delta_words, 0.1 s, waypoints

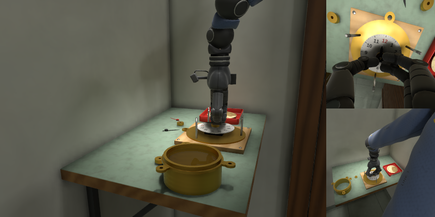R 165 228 733, -1 100 0, 26 0 96, 4, tips 0 -15 159, 15 13 160, -15 9 159. Base. Camera 279, -1 23 97, 100 3 0

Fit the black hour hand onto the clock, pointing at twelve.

R right 0 tipaway 0 open 7t500496499i500504500m500504500 B500500500
